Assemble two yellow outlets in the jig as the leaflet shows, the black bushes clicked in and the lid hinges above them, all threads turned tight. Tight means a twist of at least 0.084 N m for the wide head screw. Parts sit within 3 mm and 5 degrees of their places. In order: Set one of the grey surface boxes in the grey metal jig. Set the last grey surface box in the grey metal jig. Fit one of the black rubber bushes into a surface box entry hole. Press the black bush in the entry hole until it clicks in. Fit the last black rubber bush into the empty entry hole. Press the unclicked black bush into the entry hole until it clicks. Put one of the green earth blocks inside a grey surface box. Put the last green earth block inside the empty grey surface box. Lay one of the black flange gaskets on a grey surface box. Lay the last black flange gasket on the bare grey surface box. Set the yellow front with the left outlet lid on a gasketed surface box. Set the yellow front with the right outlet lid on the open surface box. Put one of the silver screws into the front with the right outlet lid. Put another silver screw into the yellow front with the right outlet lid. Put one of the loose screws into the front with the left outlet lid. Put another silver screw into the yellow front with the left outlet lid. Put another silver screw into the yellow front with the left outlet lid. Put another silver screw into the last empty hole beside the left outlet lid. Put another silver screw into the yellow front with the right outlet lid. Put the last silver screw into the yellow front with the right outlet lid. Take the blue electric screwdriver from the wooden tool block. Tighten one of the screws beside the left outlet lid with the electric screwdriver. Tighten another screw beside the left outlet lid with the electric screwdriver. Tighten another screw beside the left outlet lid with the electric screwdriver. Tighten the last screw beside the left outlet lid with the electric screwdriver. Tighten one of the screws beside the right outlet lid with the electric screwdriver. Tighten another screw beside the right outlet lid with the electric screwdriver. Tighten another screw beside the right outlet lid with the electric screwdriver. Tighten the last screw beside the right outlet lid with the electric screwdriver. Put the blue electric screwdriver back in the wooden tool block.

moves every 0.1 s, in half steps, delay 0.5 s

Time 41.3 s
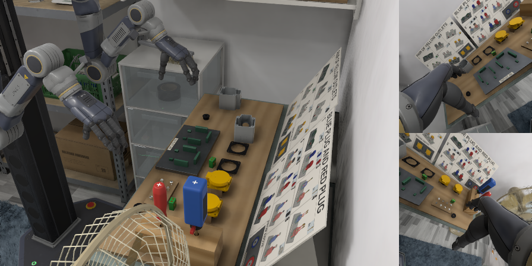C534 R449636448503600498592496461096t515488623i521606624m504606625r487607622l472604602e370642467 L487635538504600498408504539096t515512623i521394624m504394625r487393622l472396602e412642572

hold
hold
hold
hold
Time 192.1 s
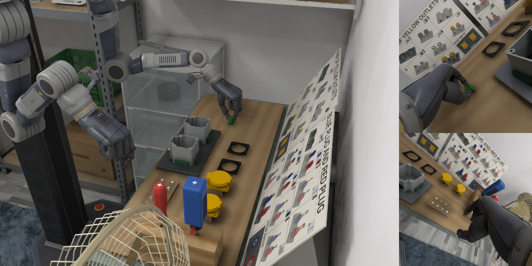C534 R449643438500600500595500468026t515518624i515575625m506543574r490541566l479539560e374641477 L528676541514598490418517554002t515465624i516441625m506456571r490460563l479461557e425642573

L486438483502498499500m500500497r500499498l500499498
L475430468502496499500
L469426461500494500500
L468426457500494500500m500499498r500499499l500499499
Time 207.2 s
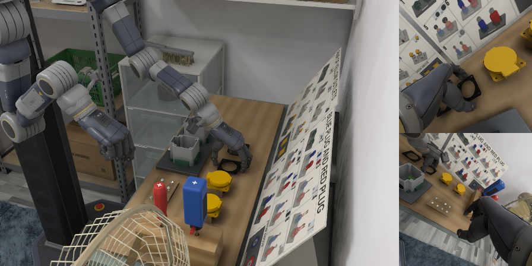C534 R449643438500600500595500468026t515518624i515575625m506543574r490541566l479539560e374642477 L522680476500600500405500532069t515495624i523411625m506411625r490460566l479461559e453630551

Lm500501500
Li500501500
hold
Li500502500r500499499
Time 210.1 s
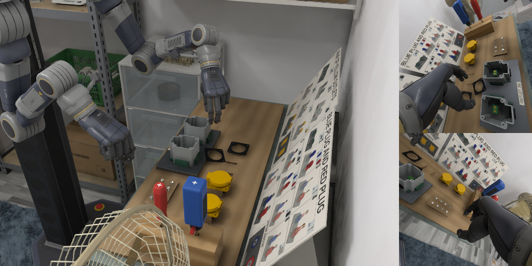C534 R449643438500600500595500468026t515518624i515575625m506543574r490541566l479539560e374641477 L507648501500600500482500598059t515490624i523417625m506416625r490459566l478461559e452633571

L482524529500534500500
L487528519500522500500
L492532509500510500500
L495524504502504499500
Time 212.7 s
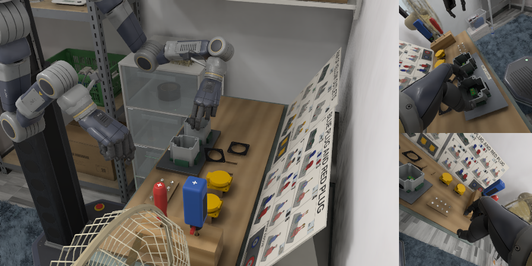C534 R449643438500600500595500468026t515518624i515575625m506543574r490541566l479539560e374641477 L499662513487599505527499596067t515494624i524413625m507412626r490459566l478461559e454632574

L494498502495506483500
L494498502493508483500
L494498502494506487500
L496500501498504492500
L498502501499502496500
hold
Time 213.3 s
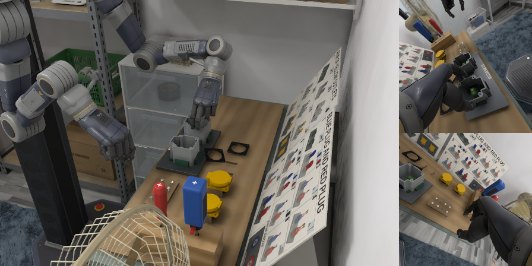C534 R449643438500600500595500468026t515518624i515575625m506543574r490541566l479539560e374641477 L499661513495600502529500596066t515494624i523413625m506413625r490459566l478461559e452633575

L499502502499500498500
hold
hold
hold
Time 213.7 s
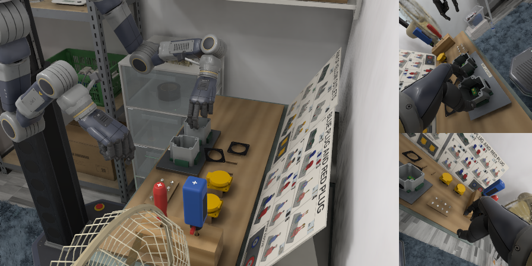C534 R449643438500600500595500468026t515518624i515575625m506543574r490541566l479539560e374641477 L499661513500600500532500595066t515494624i523413625m506413625r490459566l478461559e450634575

Lt500498500i500501500m500501500
Lr500500499l501500499
Lr500501500l501500500
Lt500498500i500501500r500500499
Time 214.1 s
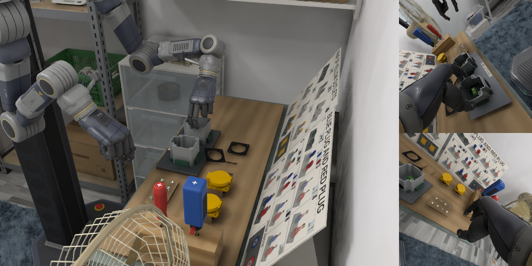C534 R449643438500600500595500468026t515518624i515575625m506543574r490541566l479539560e374641477 L499661513501600500532500595064t515492624i523414625m506413625r490460566l479461559e449634575

Lt500497500i500503500m500503500r500500501
Lt500498500i500501500m500501500r500500499
Li500502500m500502500r500500501
Lt500498500i500501500r500500499
Ll500500499
hold
Li500501500r500500499
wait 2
L499500498500502500500
L501500496500504500500
L501502496i500501500
L499502498500502500500t500501500r500500502l500500501
hold
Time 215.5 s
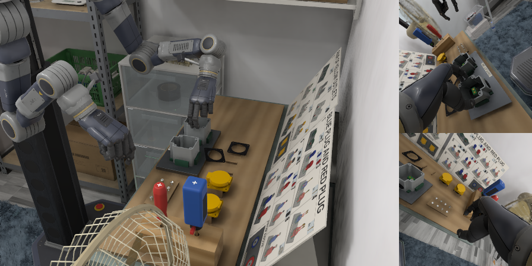C534 R449643438500600500595500468026t515518624i515575625m506543574r490541566l479539560e374641477 L499661513501600500532500595059t515489624i523416625m506416625r490460565l479461558e449634575

L498502501r500500501
hold
hold
L500502500
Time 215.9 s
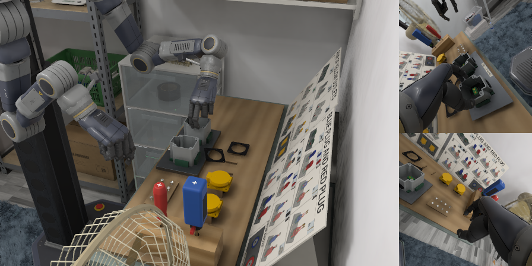C534 R449643438500600500595500468026t515518624i515575625m506543574r490541566l479539560e374641477 L499661513500600500534500594058t515489624i523417625m506416625r490460566l479461559e451634575

L499502498
hold
L499502498
hold
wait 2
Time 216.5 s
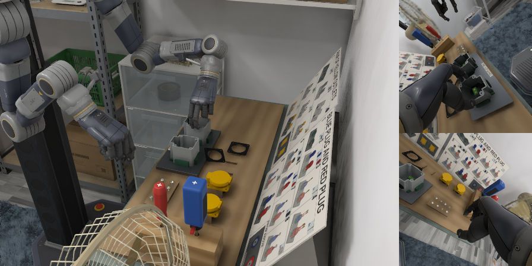C534 R449643438500600500595500468026t515518624i515575625m506543574r490541566l479539560e374641477 L499661512500600500534500594059t515490624i523417625m506416625r490460566l479461559e451634575

L499502498
hold
L499502498t498499500
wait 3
Lt499498501
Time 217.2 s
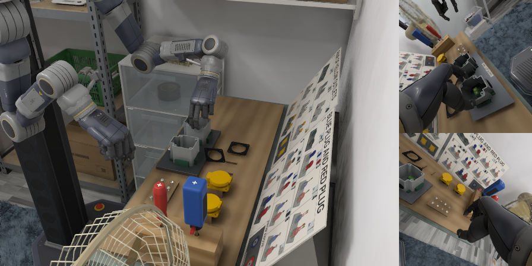C534 R449643438500600500595500468026t515518624i515575625m506543574r490541566l479539560e374641477 L500661512500600500534500594060t515491624i523417625m506416625r490460566l479461559e451633575

hold
hold
Lt499498500
Lt499502500i500496500m500497500
hold
Lt499503499
Lt499503499
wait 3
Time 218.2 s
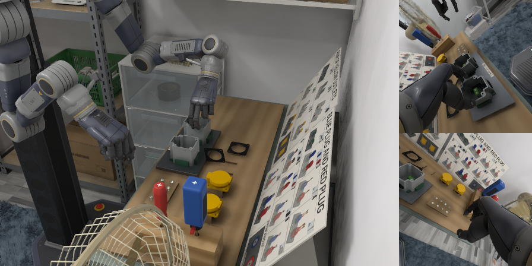C534 R449643438500600500595500468026t515518624i515575625m506543574r490541566l479539560e374641477 L500661512500600500534500594062t515491625i523415625m506414625r490460566l479461559e451633575

L500478500500498500500t500503500i500497500m500497500
L502458499500494500500
L511462495500482500500t501502500
L519476492500468500500
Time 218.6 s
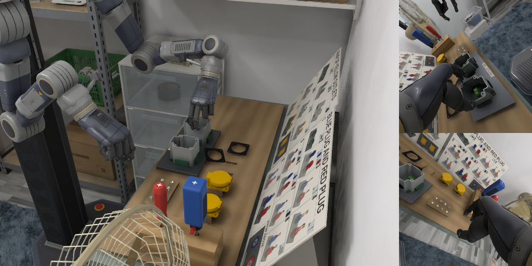C534 R449643438500600500595500468026t515518624i515575625m506543574r490541566l479539560e374641477 L500661512500600500534500594066t514494624i523413625m506413625r490460566l479461559e451633575

L523484493500464500500
L523486493500464500500
L524490490500462500500
L524492490499462498500
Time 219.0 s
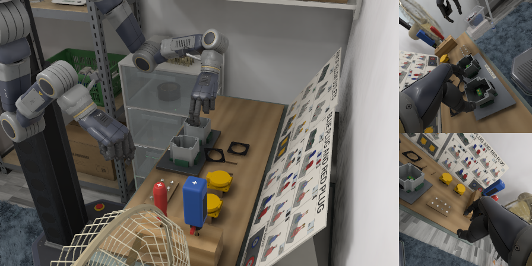C534 R449643438500600500595500468026t515518624i515575625m506543574r490541566l479539560e374641477 L502654511500600500524500597071t515497624i524410625m506410625r490460566l479461559e453633574

L522494491499464498500
L522496491500464500500
L524500490500462500500
L524502490499462498500
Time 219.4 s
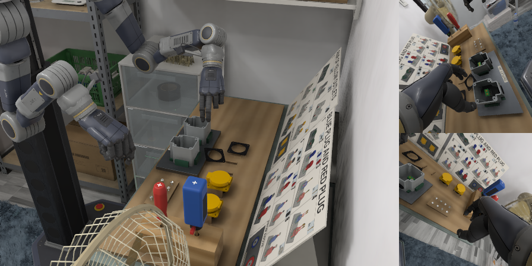C534 R449643438500600500595500468026t515518624i515575625m506543574r490541566l479539560e374641477 L507651509500600500496500600072t515497624i524410625m506410625r490460566l479461559e452633573

L522502491499464498500
L523502493500464500500
L522504491500464500500e507496496
L524506490499462498500
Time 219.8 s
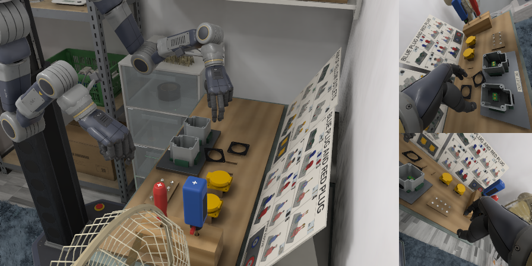C534 R449643438500600500595500468026t515518624i515575625m506543574r490541566l479539560e374641477 L512650507500600500471500596072t515497624i524410625m506410625r490460566l479461559e451634572

L525510492499462498500
L522514491500464500500
L522518491500464500500
L522522491500462500500
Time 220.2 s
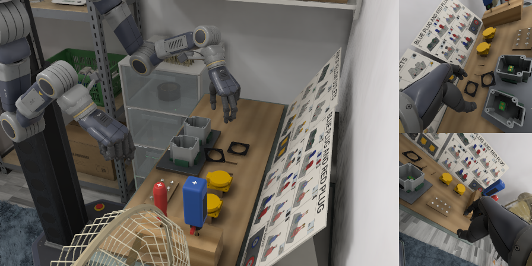C534 R449643438500600500595500468026t515518624i515575625m506543574r490541566l479539560e374641477 L518650505500600500445500584072t515497624i524410625m506410625r490460566l479461559e451634570

L523532493499462498500
L523542493499464498500
L522550491500464500500
L520552492500468500500
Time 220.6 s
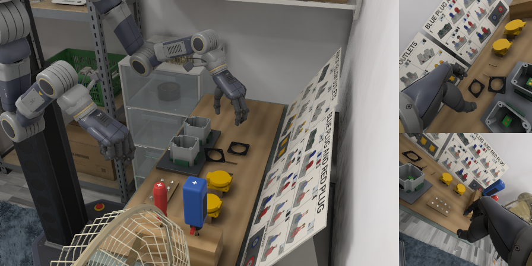C534 R449643438500600500595500468026t515518624i515575625m506543574r490541566l479539560e374641477 L524654502500600500421500562072t515497624i524410625m506410625r490460566l479461559e451633568

L511548495499480498500
L504540499499492498500
L498526501
L499512502
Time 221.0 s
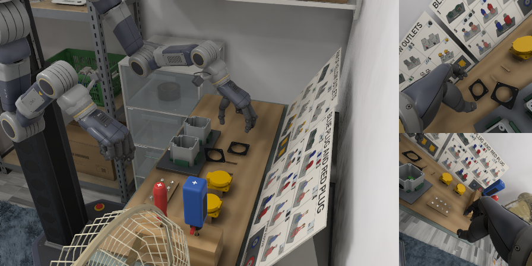C534 R449643438500600500595500468026t515518624i515575625m506543574r490541566l479539560e374641477 L530663500500600500407500538072t515497624i524410625m506410625r490460566l479461559e451633564

L499506502
hold
L498502501
hold
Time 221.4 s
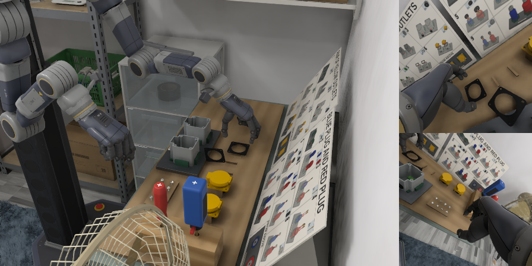C534 R449643438500600500595500468026t515518624i515575625m506543574r490541566l479539560e374641477 L531670500500600500405500532072t515497624i524410625m506410625r490460566l479461559e450634563

hold
L500512500
L500524500
L500530500
L500530500
L500528500
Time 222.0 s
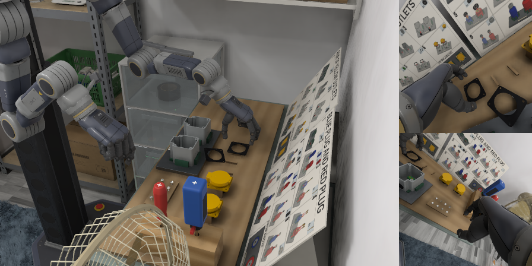C534 R449643438500600500595500468026t515518624i515575625m506543574r490541566l479539560e374641477 L531671500500600500405500532072t515497624i524410625m506410625r490460566l479461559e450634563

L498524501
L498514501500500500500
hold
hold
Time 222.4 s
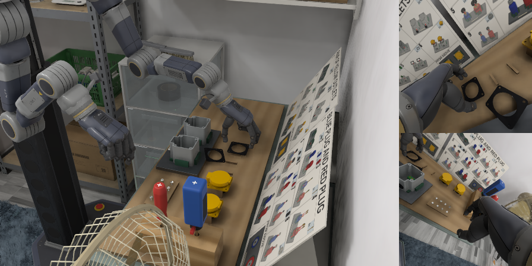C534 R449643438500600500595500468026t515518624i515575625m506543574r490541566l479539560e374641477 L531677500500600500405500532072t515497624i524410625m506410625r490460566l479461559e450634563

hold
Lt500494500i500505500m500505500
hold
Lt500494500i500505500m500505500
